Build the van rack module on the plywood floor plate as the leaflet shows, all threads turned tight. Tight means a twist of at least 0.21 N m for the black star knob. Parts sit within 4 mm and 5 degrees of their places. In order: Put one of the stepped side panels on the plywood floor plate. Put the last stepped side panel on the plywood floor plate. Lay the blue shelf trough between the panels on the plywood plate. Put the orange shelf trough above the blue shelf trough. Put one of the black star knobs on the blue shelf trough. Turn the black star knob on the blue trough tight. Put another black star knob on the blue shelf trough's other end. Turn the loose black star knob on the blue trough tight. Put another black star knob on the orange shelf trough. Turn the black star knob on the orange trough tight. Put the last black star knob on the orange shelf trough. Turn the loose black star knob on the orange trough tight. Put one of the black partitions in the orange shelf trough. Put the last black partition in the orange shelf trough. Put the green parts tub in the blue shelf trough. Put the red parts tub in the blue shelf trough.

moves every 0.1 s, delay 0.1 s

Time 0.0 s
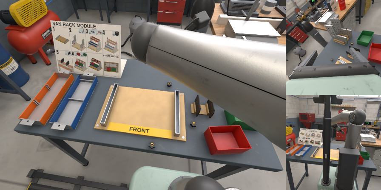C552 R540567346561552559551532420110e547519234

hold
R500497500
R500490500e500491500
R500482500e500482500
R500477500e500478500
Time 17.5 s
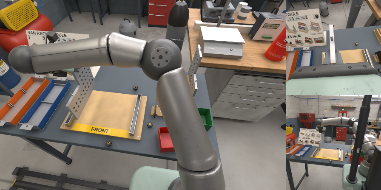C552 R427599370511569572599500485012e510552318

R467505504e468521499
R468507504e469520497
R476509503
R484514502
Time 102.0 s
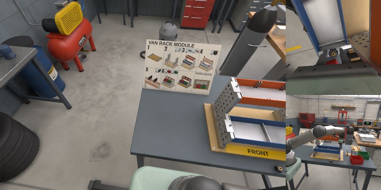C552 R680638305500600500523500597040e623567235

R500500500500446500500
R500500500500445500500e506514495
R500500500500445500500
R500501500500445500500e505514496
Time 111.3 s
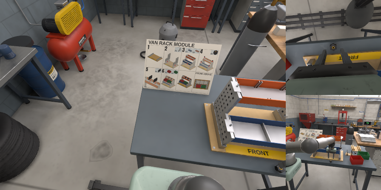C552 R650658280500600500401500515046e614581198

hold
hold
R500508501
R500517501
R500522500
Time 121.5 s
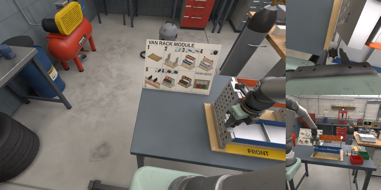C552 R596637317500600500598500521040e568521253

R500500500500488500500e505501496
R500500500500466500500e515504490
R500500500500450500500e523507485
R500500500500445500500e528510482
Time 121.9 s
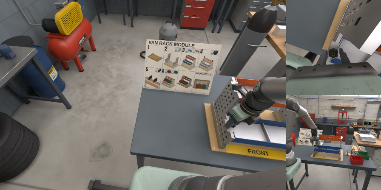C552 R596637317500600500590500543040e571522251

R500500500500445500500
R500500500500446500500e533517481
R500500500500446500500
R501500500500445500500e536523482
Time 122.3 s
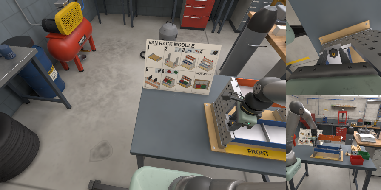C552 R596637317500600500528500596040e584527243

R500500500500445500500
R500501500500446500500e535527486
R499501500500446500500
R500500500500445500500e532530490
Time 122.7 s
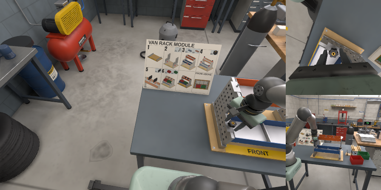C552 R596637317500600500448500585040e599538236

R500500500500445500500
R500501500500446500500e527531495
R500501500499446500500
R500500500499445500500e523531498
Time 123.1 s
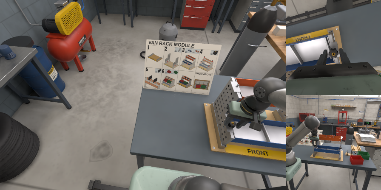C552 R596637317500600501402500519040e612552232

R500500500500445500500
R500500500500445500500e520531499
R500500500500445500500
R500501500500446500500e516529502
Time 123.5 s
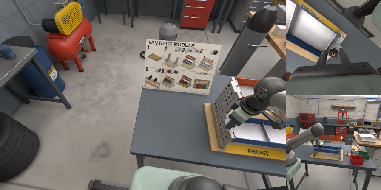C552 R596637317500600500420500439040e621565231

R499500500500446500500
R500500500500445500500e513528504
R500500500500445500500
R500500500500445500500e511527506
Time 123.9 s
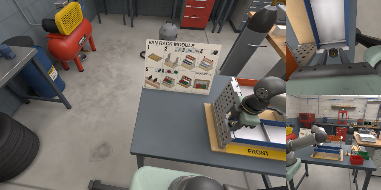C552 R596637317500600500491500400040e628577232

R500500500500445500500
R500501500500445500500e509526506
R500501500500458500500
R500500500500480500500
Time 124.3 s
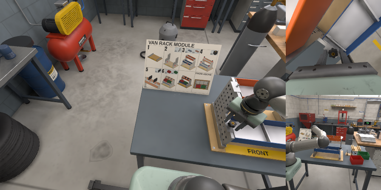C552 R596637317500600500568500427040e632589235

hold
R500500500
R500501500500500500460
R500500500
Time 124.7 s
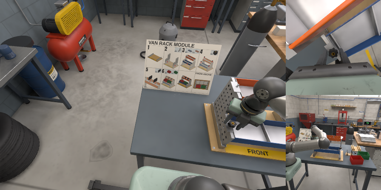C552 R596637317500600500580500440040e633591236

hold
hold
R500500500500513500500
R500500500500535500500e496487496
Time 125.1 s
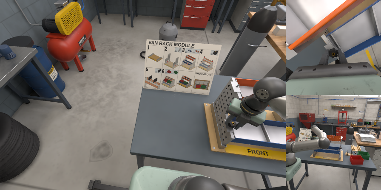C552 R596637317500600500579500438029e633591236

R500500500500550500500
R500500500500554500500e491474494
R500500500500555499500
R500500500500555499500e489473495
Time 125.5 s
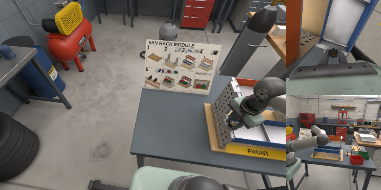C552 R596637317499600500517500401029e630583234

R500500500500555500500
R500500500500555500500e487473496
R500500500500555499500
R500500500500555499500e484471498
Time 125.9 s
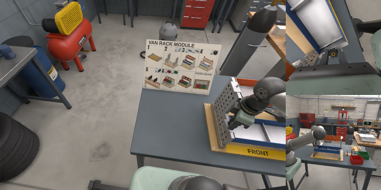C552 R596637317499600500438499422029e625571232

R500500500500555500500
R501500500500555500500
R500500500500555499500e478470502
R500500500500555499500
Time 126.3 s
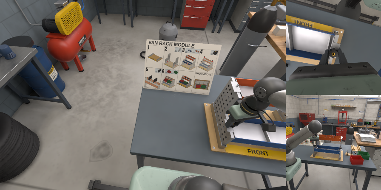C552 R596637317500600500400500494029e617557232

R501500500500555500500
R501500500500554500500e473470507
R501500500500554500500
R500500500500555500500e470472511
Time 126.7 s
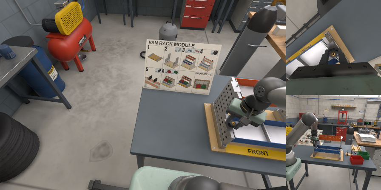C552 R596637317500600500428499570029e605544234

R500500500499555500500
R500500500499555500500e466474515
R500500500500555499500
R500500500499555500500e466479518
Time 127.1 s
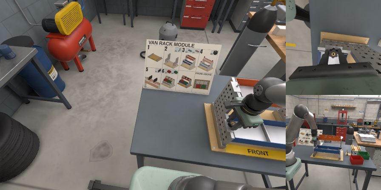C552 R596637317500600500504500600029e591532240

R500500500499554500500
R500500500500554500500e469485519
R500500500500555500500
R500500500500555500500e474490517
